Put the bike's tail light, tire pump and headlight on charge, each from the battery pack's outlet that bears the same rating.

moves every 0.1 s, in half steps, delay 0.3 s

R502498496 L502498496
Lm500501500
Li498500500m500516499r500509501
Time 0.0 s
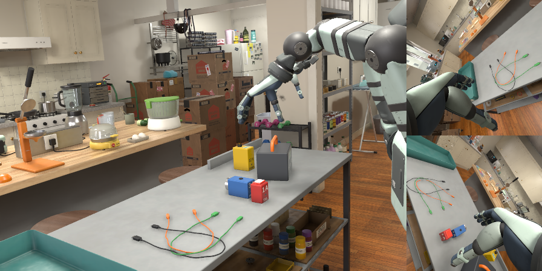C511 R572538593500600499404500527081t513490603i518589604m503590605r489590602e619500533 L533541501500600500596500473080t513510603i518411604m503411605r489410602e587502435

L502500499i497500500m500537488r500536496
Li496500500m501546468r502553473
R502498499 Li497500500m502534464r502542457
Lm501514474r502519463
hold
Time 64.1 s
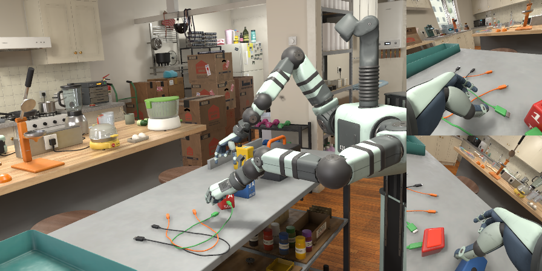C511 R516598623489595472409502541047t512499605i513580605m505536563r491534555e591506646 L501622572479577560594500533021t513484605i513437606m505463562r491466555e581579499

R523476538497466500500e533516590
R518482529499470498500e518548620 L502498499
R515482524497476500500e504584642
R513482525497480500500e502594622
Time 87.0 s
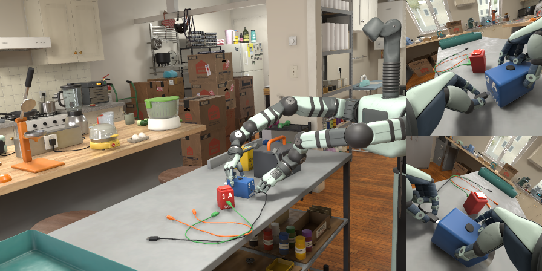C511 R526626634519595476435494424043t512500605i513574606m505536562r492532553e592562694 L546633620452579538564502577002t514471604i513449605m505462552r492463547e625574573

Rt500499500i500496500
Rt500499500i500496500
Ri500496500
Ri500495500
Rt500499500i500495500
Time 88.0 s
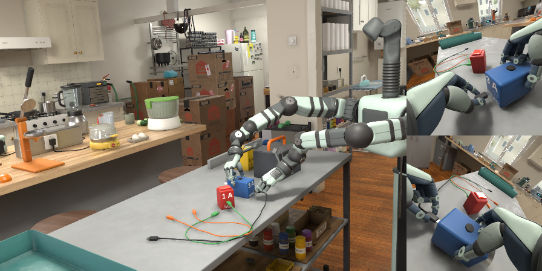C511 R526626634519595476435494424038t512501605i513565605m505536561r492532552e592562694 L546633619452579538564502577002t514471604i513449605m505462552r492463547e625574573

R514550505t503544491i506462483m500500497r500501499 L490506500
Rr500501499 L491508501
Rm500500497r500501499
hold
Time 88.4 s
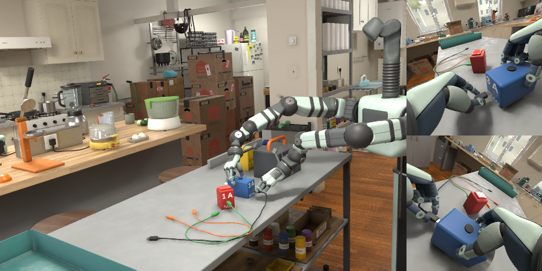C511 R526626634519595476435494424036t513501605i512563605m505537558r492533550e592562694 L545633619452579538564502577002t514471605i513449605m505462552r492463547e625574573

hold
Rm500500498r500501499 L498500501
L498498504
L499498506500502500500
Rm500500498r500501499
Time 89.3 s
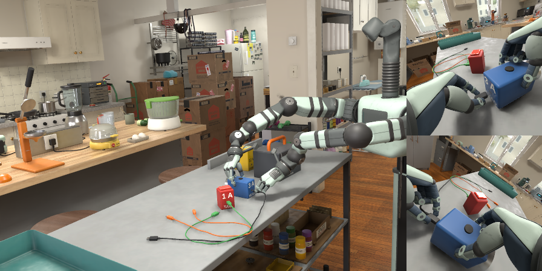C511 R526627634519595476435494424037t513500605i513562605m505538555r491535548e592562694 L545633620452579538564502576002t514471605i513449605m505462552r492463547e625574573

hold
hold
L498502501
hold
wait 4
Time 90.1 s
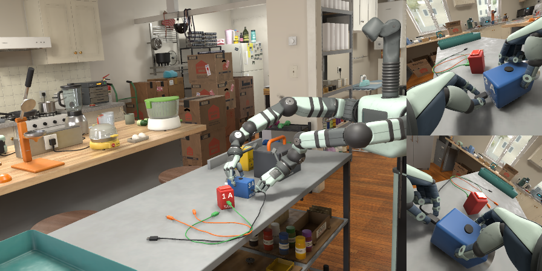C511 R526627634519595476435494424037t513500605i513562605m505538554r491535548e592562694 L546633621452579538565502576002t514471604i513449605m505462552r492463547e625573573

hold
hold
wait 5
R512548506 L496502501499500498500
L493502500
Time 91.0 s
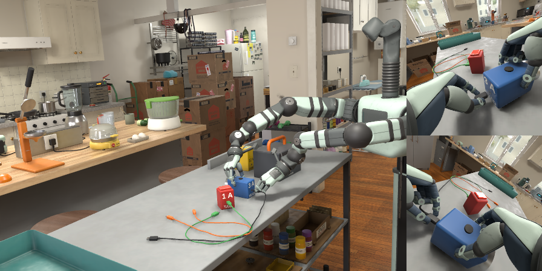C511 R526627634519595476435494424037t513500605i513562605m505538554r491535548e592562694 L546633621452579538565502576002t514471604i513449605m505462552r492463547e625573573

R513548508 L492502503
L492504506
L494504505502498499500
L495502504t502491498i502511497
L495502504t503489497i502512496
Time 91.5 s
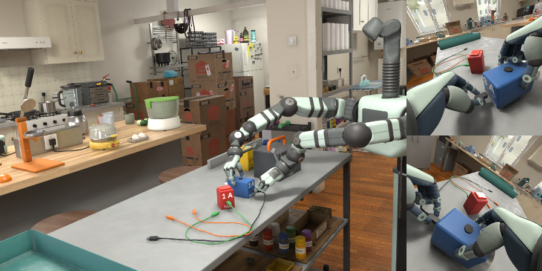C511 R526627634519595476435494424037t513500605i513562605m505538554r491535548e592562694 L545633621452579538565502576002t514471604i513449605m505462552r492463547e625573575

Lt503487496i502514495
Lt503485495i503516494
Lt503483494i503517493
Lt503481493i503519492
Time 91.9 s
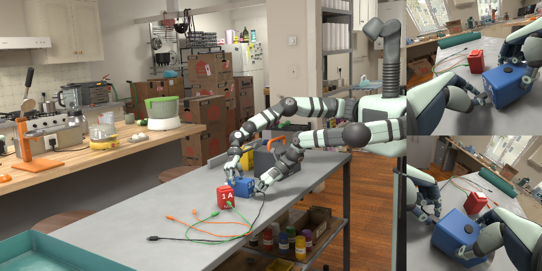C511 R526627634519595476435494424037t513500605i513562605m505538554r491535548e592562694 L545633621452579538564502577002t513471605i513450605m505462552r492463547e625574575

hold
hold
Lt507486495
Lt505485494i491512494
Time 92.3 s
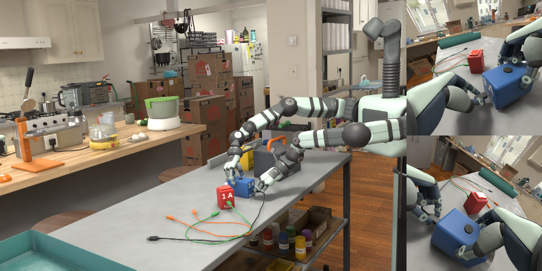C511 R526627634519595476435494424037t513500605i513562605m505538554r491535548e592562694 L545633621452579538564502577001t513470604i521451606m505462552r492463547e625574575

Lt505490497i490508497
Lt505495499i491505498
Li497509497
hold
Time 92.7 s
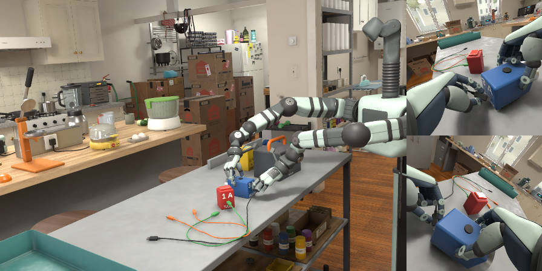C511 R526627634519595476435494424037t513500605i513562605m505538554r491535547e592562694 L544633622452579538564502577000t507466603i520451606m505462552r492463547e625574576

Lt503491497
hold
Lt501491497
hold
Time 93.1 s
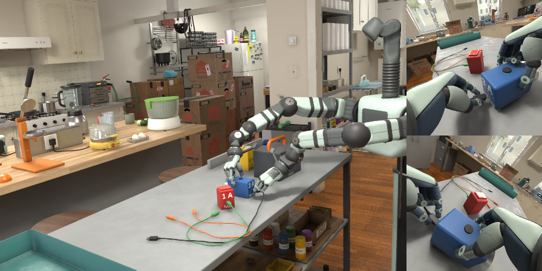C511 R526627634519595476435494424037t513500605i513562605m505538554r491535547e592562694 L544633621452579538564502577001t510470605i514449606m505462552r492463547e625574575

hold
hold
hold
L500502497
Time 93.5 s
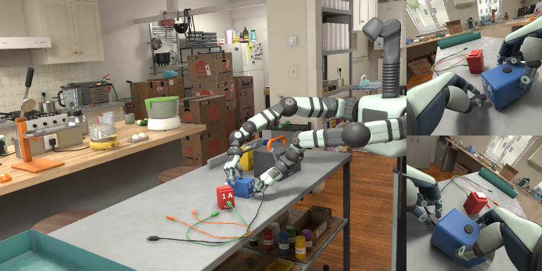C511 R526627634519595476435494424037t513500605i513562605m505538554r491535547e592562694 L544633621452579538564502577001t508470604i514449606m505462552r492463547e625574575

L504502495
L504502492
R511548509 L506502491498502501500
L504504492
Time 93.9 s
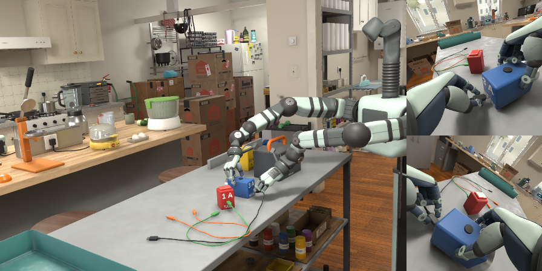C511 R526627634519595476435494424037t513500605i513562605m505538554r491535547e592562694 L545633621452579538564502577001t508469604i514449606m505462552r492463547e625573575

hold
hold
hold
hold
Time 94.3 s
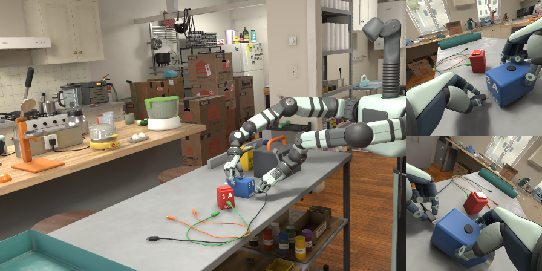C511 R526627634519595476436494424037t513500605i513562605m505538554r491535547e592562694 L546633619452579538565503576001t508470604i514449606m505462552r492463547e625573572

L502506496
L507510490
L509514486
L511518485
L509518486
L506518491
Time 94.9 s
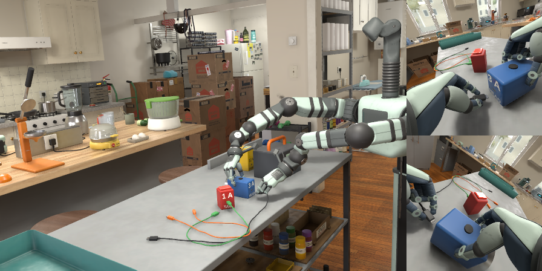C511 R526627634519595476436494424037t513500605i513562605m505538554r491535547e592563694 L548634618452579538565503576001t508470604i514449606m505462552r492463547e626574570

L502516496
L499514498
hold
hold
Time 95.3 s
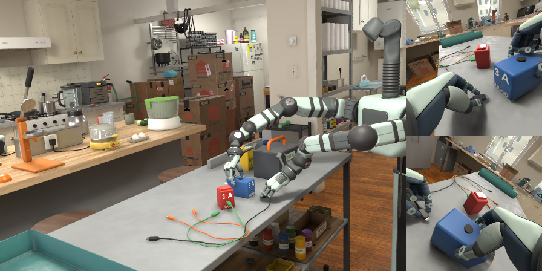C511 R526627634519595476436494424037t513500605i513562605m505538554r491535547e592563694 L550638615452579538565503576001t508470604i514449606m505462552r492463547e627575568

L496506501t500493498i501509497
Lt500498499i500503499
Lt500501500i500499500
hold
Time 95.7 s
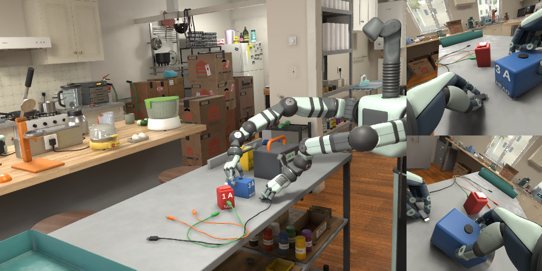C511 R526627634519595476436494424037t513500605i513562605m505538554r491535547e592563694 L550638615452579538565503576001t508470604i514449606m505462552r492463547e627575568

Lt500501500i500499500
Lt500502500
Lt500504500i500498499
Lt501509500i500494499m500501502r500501502
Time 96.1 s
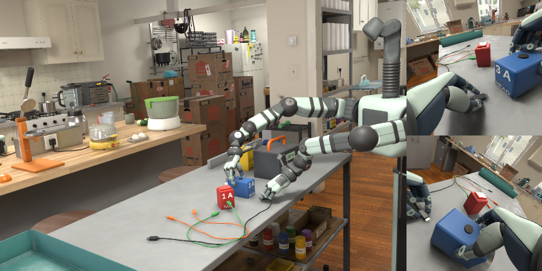C511 R526627634519595476436494424037t513500605i513562605m505538554r491535547e592563694 L550638615452579538565503576003t509470604i514447606m505462552r492463547e627575568

Lt502511500i499494499m500500505r500502505
Lt503511501i499497500m500500505r500502505
Lt503508501i499500500m500500505r500502505
Lm500500505r500501504
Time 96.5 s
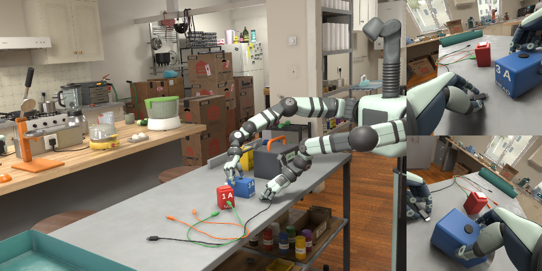C511 R526627634519595476436494424037t513500605i513562605m505538554r491535547e592563694 L550639615452579538565503576009t510475604i513443605m505463554r492464548e627575568

Lt501501500i500501500m500501503
Lt500497500i500501500m500500503
Lt499496500r500500501
Lt499496500i500501500
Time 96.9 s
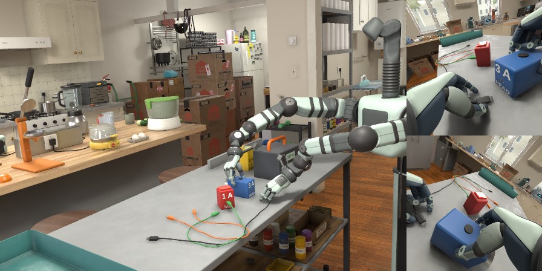C511 R526627634519595476436494424037t513500605i513562605m505538554r491535547e592563694 L550639615452579538565503576019t513484605i512441605m505463561r492466555e627575568

hold
hold
hold
hold
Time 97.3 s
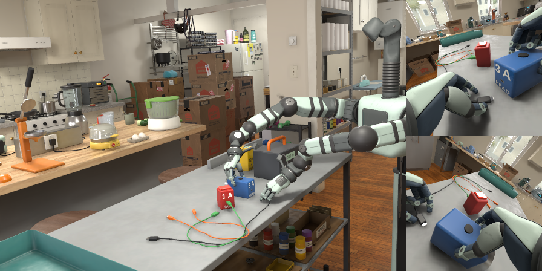C511 R526627634519595476436494424037t513500605i513562605m505538554r491535547e592563694 L550639615452579538565503576015t513480605i513442605m505463562r492466555e627575568

L497502500502508499500
L497502500503518500500
L497502500503526500500
L496502498506530501500
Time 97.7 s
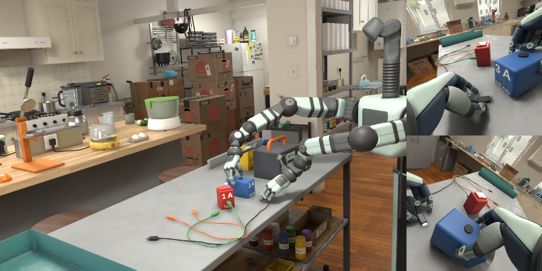C511 R526627634519595476436494424037t513500605i513562605m505538554r491535547e592563694 L550639615453579538565502576014t512479605i513442605m505463562r492466556e627575567

L496500498506530501500
L498502497506528501500
L497502500503522500500
L497504502501512502500
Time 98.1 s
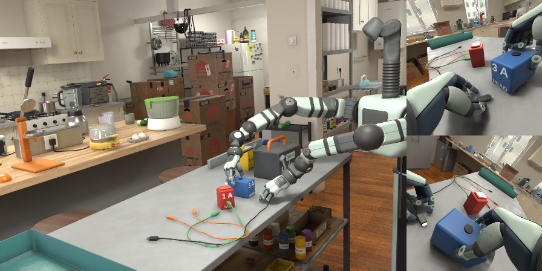C511 R526627634519595476436494424037t513500605i513562605m505538554r491535547e592563694 L550639615461578549579501562014t512479605i513442605m505463562r492466556e631572559

R511548509
hold
L497502500
hold
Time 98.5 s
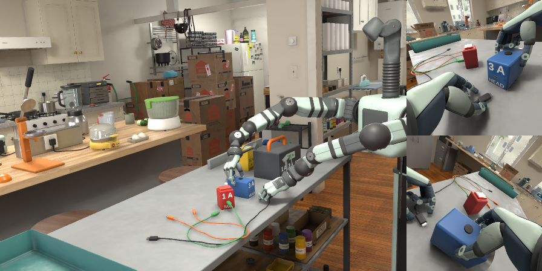C511 R525627634519595476436494424037t513500605i513562605m505538554r491535547e592563694 L550639615467576555586501551014t512479605i513442605m505463562r492466556e632572556

hold
hold
L497502502t500498500i500502500
L498504504t500495500i500505500
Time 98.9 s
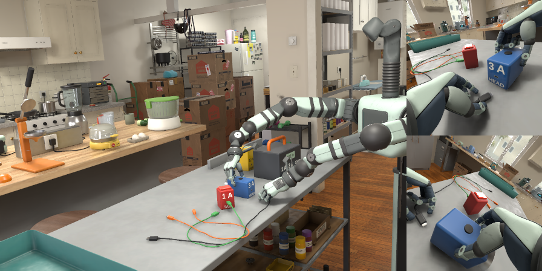C511 R525627634519595476436494424037t513500605i513562605m505538554r491535547e592563694 L551639615467576555586501551014t512479605i513442605m505463562r492466556e632572556

hold
Lt500495500i500505500
L497504502t500495500i500505500
Lt500495500i501505500
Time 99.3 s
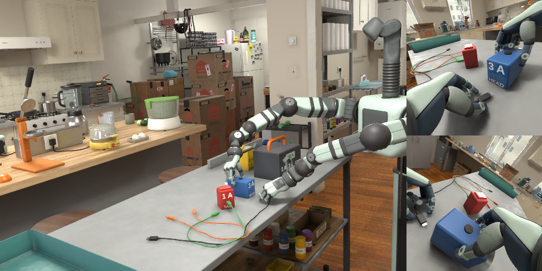C511 R525627634519595476436494424037t513500605i513562605m505538554r491535547e592563694 L551639615467576555586501551008t513476605i513446605m505463562r492466556e632572556

Lt500499500
Lt500494498i501507498m500500499r500500499
Lt501487495i502513495m500500497r500500498
L496500501r500500497
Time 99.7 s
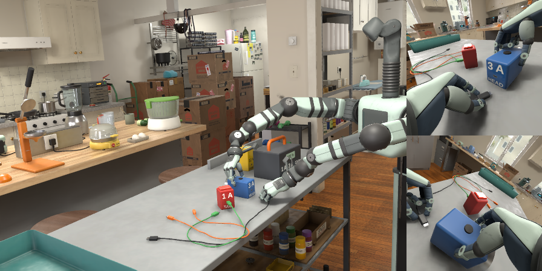C511 R526627634519595476436494424037t513500605i513562605m505538554r491535547e592563694 L551639615466576555586501551004t513472605i513449606m505463562r492466556e632572557

L496492501t500492497i501507497m500500497
L497484502502496499500m500500497r500500498e503498498
L494484505502484499500r500500498
L490488507499474498500t501492498m500500497r500500498
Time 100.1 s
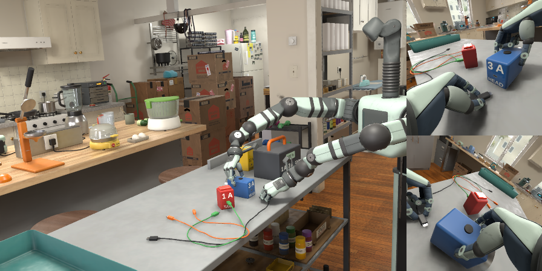C511 R525627634519595476436494424037t513500605i513562605m505538554r491535547e592563694 L551638615467576555586501551002t513472604i513450605m505463559r492466553e632572557

L488488511499468498500
L488490511500464500500t501491498i501508498m500500498r500500498
L489494508500468500500m500500498r500500498
L491496509499476498500t502490497i502510497m500500498
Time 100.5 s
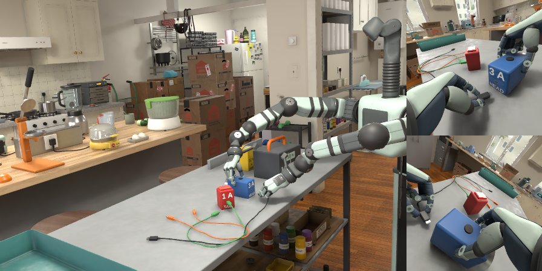C511 R525627634520595476436494424037t513500605i513562605m505538554r491535547e592563694 L549635616458576549576500565003t513472604i513450605m506463556r492466551e630572561

Lt501493498i501508497m500500498r500499498
L496502501500496500500
hold
L496502501r500499499
